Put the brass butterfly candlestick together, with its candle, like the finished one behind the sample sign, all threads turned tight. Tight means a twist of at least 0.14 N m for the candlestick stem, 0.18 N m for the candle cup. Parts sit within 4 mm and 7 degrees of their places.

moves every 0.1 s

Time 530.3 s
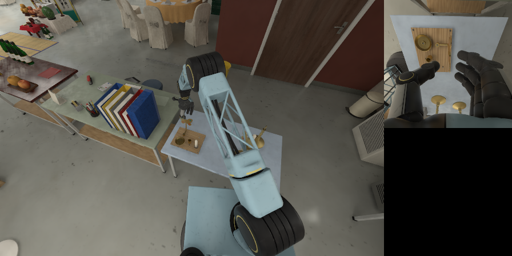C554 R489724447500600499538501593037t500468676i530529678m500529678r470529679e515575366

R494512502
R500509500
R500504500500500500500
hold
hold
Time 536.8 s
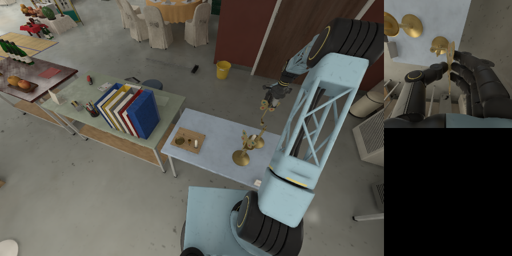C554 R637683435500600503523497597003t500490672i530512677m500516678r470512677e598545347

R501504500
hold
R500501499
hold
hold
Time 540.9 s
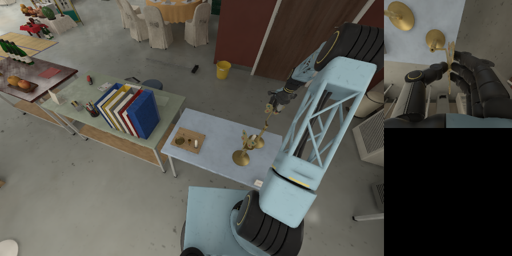C554 R647690433502599510523489597003t500489673i530512676m500516678r470512677e605548345

R500505499
R500506499
R500505500
R500504500
R500505500
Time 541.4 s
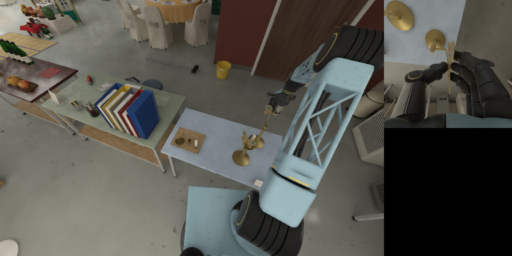C554 R647693433502599510523489597003t500489673i530512676m500516678r470512677e605549347

R500505500
R500505500
R500504500
R500504500
R500504500
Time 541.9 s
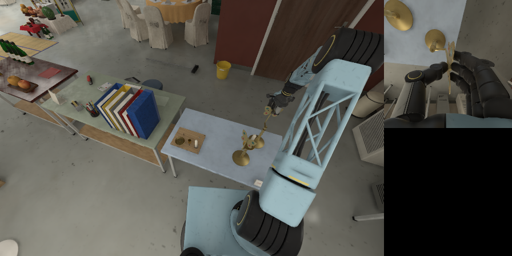C554 R647696433502599510523489597003t500489673i530512676m500516678r470512677e606551348

R500505500
R499505499
R499505499
hold
R500503499
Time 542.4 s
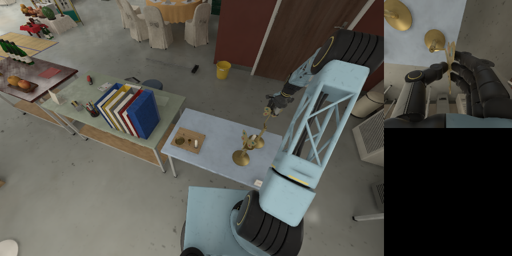C554 R647698433503599511523489597003t500490673i530512676m500516678r470512677e606552348

hold
hold
R500499500500500500500
hold
R500500500
hold
R500499500
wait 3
Rt500516492i500490496
R500500500t500508497i500495498m500492497r500496498
Rt500499500i500500501m500500501r500500501
Ri500501500m500501500r500501500
Rt500499500
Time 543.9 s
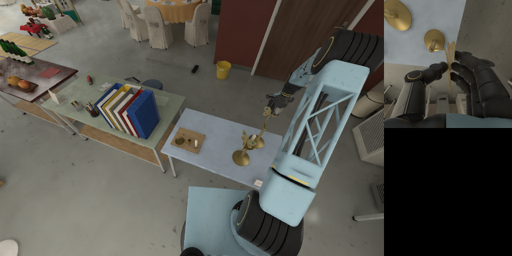C554 R647698433502599511523489597006t500488673i530514677m500518679r470514678e606552348

Rt500499500i500501499m500500499r500501499
Ri500501499m500501499r500501499
Rt500494500i500506500m500505499r500506500
Rt500486502i500510501m500510500r500510501
Rt500485502i500511501m500510500r500512501
Ri500508501m500506500
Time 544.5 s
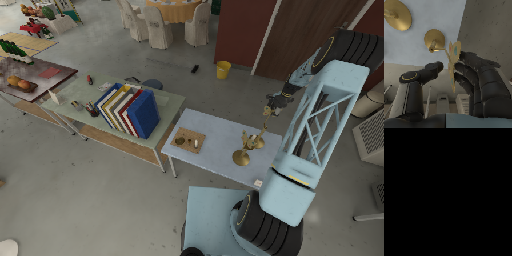C554 R647698433503599511523489597028t500475675i530524677m500527678r470524678e606552348

Rt500493501m500502500
hold
Rt500498501m500499500
Ri500501500
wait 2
R499493499
R499485498
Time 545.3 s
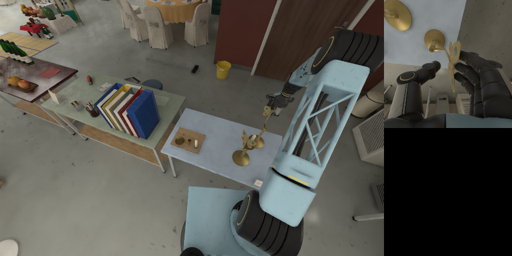C554 R647697433502599511523489597034t500470676i530527678m500527678r470527678e606551348

R498480499
R496480500499500500500
R490488502499498500500
R485497504499497500500
R483503503
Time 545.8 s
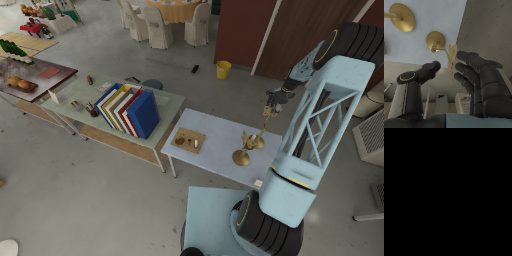C554 R643690434502599510521490597034t500470676i530527678m500527678r470527678e603547346

R485506503500498500500
R491504502
hold
hold
hold
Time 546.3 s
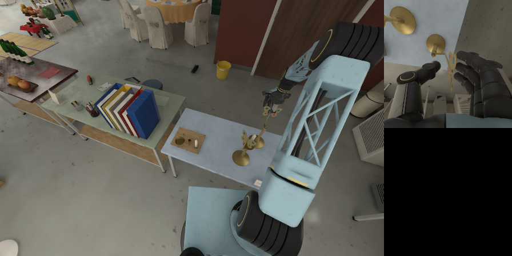C554 R639691435502599510519490598034t500470676i530527678m500527678r470527678e601547347

hold
Rt500497501i500505502m500503501r500505502
Rt500482505i500523505m500518505r500523504
Rt500459506i500555501m500541505r500555502
Rt500444500i500581484m500549501r500582484
Rt500452495i500566481m500546495r500573476
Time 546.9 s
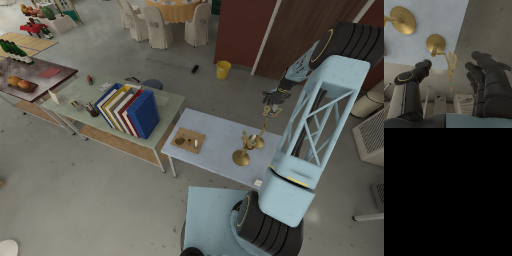C554 R639691434502599510519490598101t500438683i530578681m500563684r470578682e601547347

Rt500469493
Rt500486495i500516489r500519486
Rt500494498i500512491r500507494
hold
R500494501500499500500t500502499m500496500
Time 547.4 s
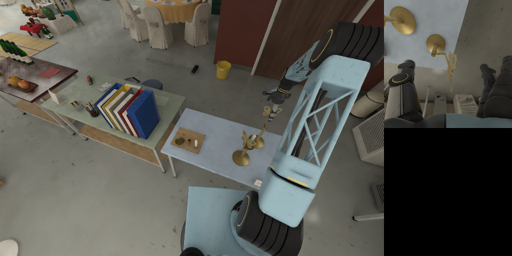C554 R639691434502599510519490598152t500408676i530623658m500590678r470624657e601547347

R500485504499498500500t500507500m500493500
R498477507499497500500t500510500m500490500
R494474508499495500500t500510500m500490500
R488480507499495500500t500510500m500490500
R479493504500495500500t500508500m500489500
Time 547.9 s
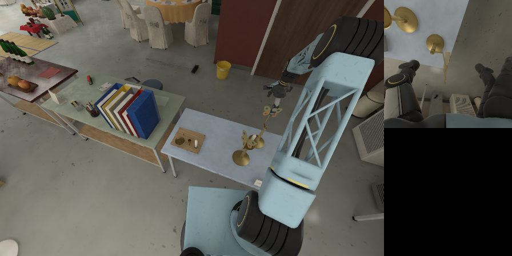C554 R637681438502600509512491599133t500420676i530625657m500576678r470625657e599544345

R470507501500495499500t500507500m500489500
R464516499499494499500t500506500m500489500
R459521498499494500500t500506499m500489500
R457523498499494500500t500507499m500489500
R456524498499493499500t500508499m500489500
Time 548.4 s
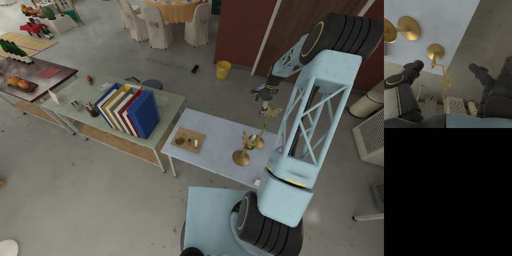C554 R617689437502600508502492600106t500430676i530625657m500560678r470625657e591543348

R454523498499493499500t500509500m500488500
R454523498499494500500t500509500m500488497
R456523497499494500500t500509500m500488492
R456523497500493500500t500509500m500489488
R455523498500493500500t500509500m500490485
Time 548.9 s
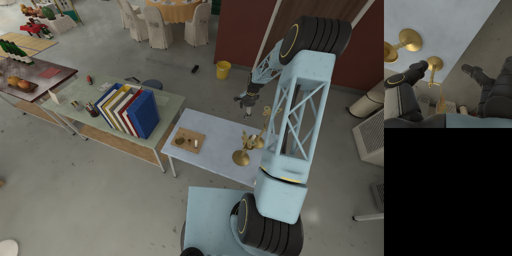C554 R595700436502600507490494599078t500440676i530625657m500542673r470625657e580546354

R454523498499493499500t500509500m500490489
R455524498499494499500t500510496m500490494
R455523498500494500500t500511491m500490498
R455523497500493500500t500511486m500494499
R455523498500493499500t500511485m500495500
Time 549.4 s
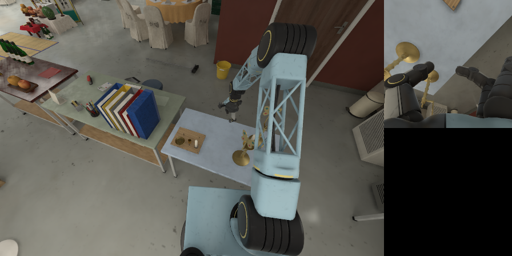C554 R569714434502600506477495597045t500458668i530625657m500526660r470625657e567552361

R455523498499493499500t500510489m500496500
R455523498499493499500t500509494m500496500
R456523497500494500500t500507499
R455523497500494500500t500506501
R454523498500493499500t500505501
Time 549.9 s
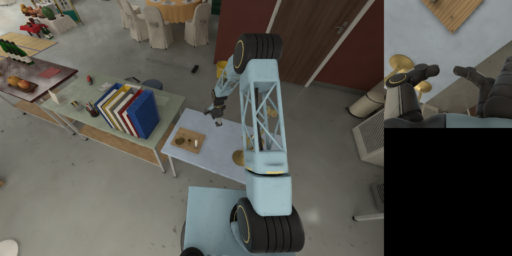C554 R544727432503600505465496594028t500470657i530625657m500522660r470625657e551560366

R454523498500493499500t500502500m500498499
R455523497500493500500t500505498i500497503m500491496r500496503
R456523497500494500500t500502500i500499500m500500501r500500499
R456524497500494499500t500502500m500499500r500500499
R455524495500493499500t500502501i500502498m500505502r500503498
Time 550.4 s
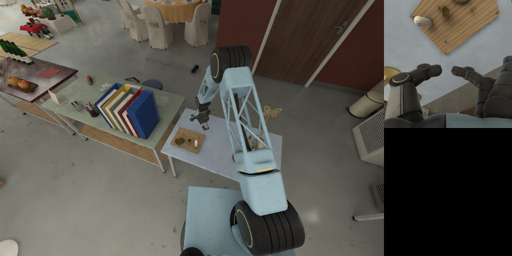C554 R520740431504600504454498589020t500475657i530623658m500519659r470623658e534571370

R456524493500493499500r500501500
R458525491500493500500r500501500
R458525490500493500500
R458526487500494499500
R458526485500494499500
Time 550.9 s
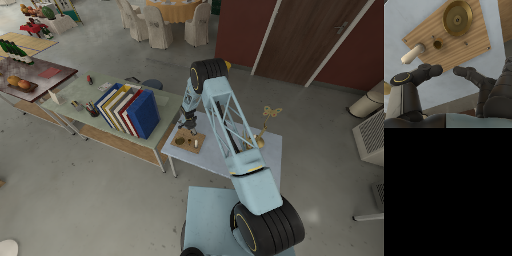C554 R497754425505600504443500582022t500476658i530625656m500521660r470625657e516583370

R460526484500493500500
R462526485501493500500
R467523486501494499500
R473518489500496499500
R483516493500497500500
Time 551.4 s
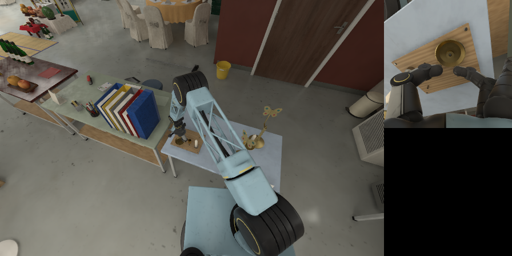C554 R479766418506600504434501575022t500476658i530625656m500521660r470625657e502595367

R493516496
R498512498
hold
R500501500
hold
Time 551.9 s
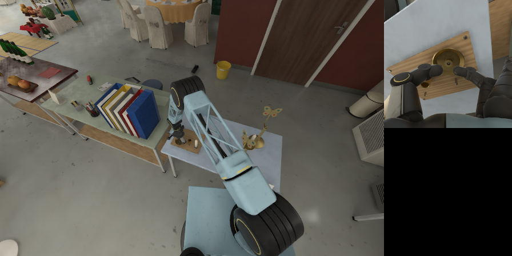C554 R476771417506600504433500575022t500476658i530625656m500521660r470625657e499599367

hold
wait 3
R500500500
R500502501
R500503501
R501504502
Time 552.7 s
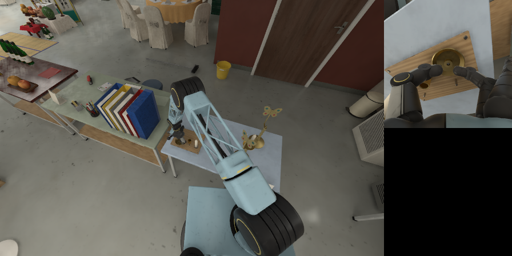C554 R476772417506600504433500575022t500476658i530625656m500521660r470625657e499600367

R500503502
R500504501
R500505500
R501506499
R501506499
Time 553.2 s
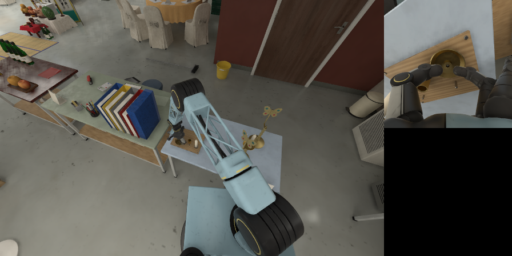C554 R476775417505600504433500575022t500476658i530625656m500521660r470625657e499603368

R500505500
R500505500
R500505500
R500505500
R500505500
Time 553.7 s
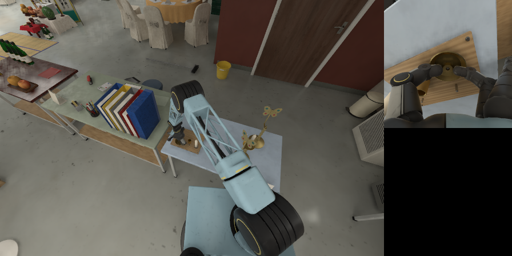C554 R476778417505600504433500575022t500476658i530625656m500521660r470625657e499605368

R500505500
R500499500
hold
R501500499t500499500
R501500499
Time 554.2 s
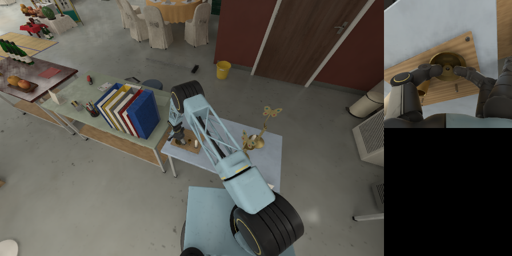C554 R476778417506600504433500575021t500477658i530625656m500521660r470625657e499605368

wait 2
R500499500
R500498500t500502500m500499500
Rt500505500m500495500
hold
Rt500504500m500495500
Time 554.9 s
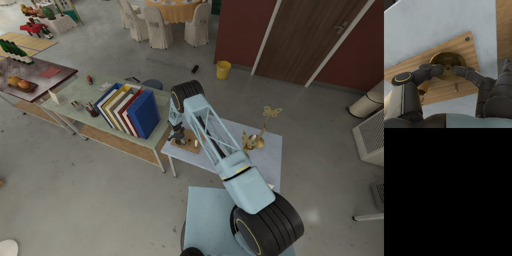C554 R476777417505600505433500575015t500479658i530625656m500518660r470625657e499605368

Rt500503500m500495500
Rt500499500m500499500
Rt500501499i500497503m500496498r500499501
Rt500504497i500493506m500492495r500495505
Rt500505496i500493506m500490494r500491508
Rt500505497i500492506r500491507
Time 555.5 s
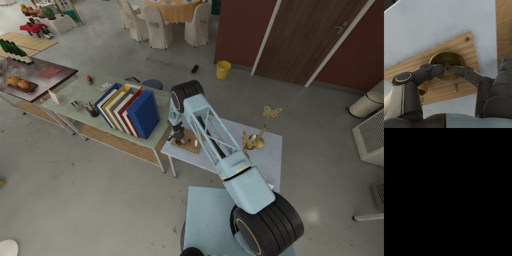C554 R476777417505600504433500575013t500480658i530620661m500516660r470620661e499605368

Rt500507497i500492506m500489495r500492506
Ri500492506r500492506
Ri500492505r500492505
R500498500i500492505r500492505
R500491500i500492505
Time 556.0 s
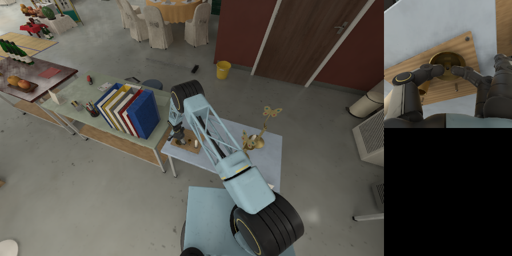C554 R476777417505600504433500575012t500480658i530608669m500516660r470607670e499605368

R500482500i500492505r500494504
R500476503i500492504r500494503
R502475505500499500500
R507477508500498500500
R515480508499497500500i500496502r500497501
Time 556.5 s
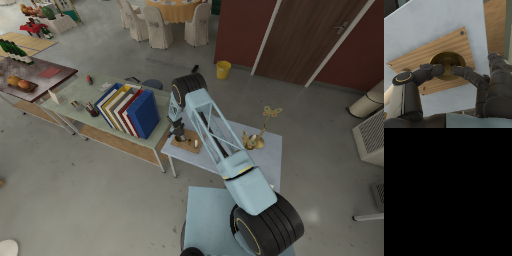C554 R477766419505600505432500573012t500480658i530598675m500516660r470600674e502595367

R523481508499496500500r500496502
R529481507500496500500
R535480506500496500500
R541480504499495500500
R546479505499495500500
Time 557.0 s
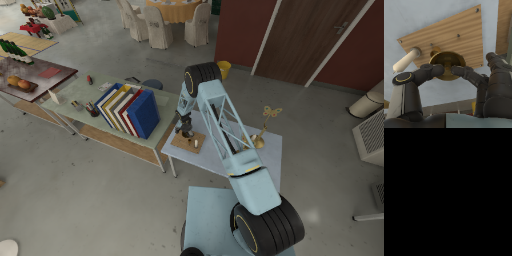C554 R494756423505600505426500568012t500480658i530595676m500516660r470596676e516585370

R548478505500495500500
R549478505500494500500
R550478505499494499500
R550477505499495499500
R549477504499495500500
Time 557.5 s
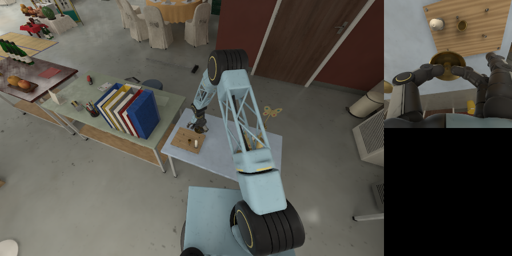C554 R517745426504600505420500560012t500480658i530595677m500516660r470596676e536572371

R549477504500494500500
R551479504500494500500
R550479504500495500500
R551479503499495500500
R551481502499494500500
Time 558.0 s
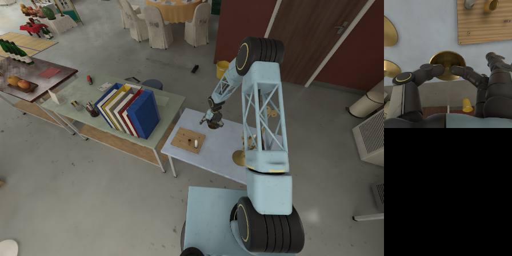C554 R546732429504600506413500550012t500480658i530595677m500516660r470596676e560563368

R551482501500494500500
R551484499500494500500
R552485498500495500500
R553487497499495500500
R553488497499494500500
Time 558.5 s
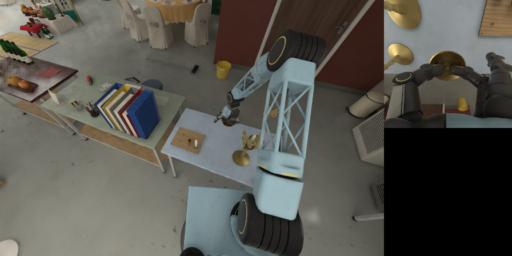C554 R574724429503600506408500540012t500480658i530595677m500516660r470596676e583558362

R553489496500494500500
R553490494500495500500
R553490493500495500500
R553491494500494500500
R552491494500494500500
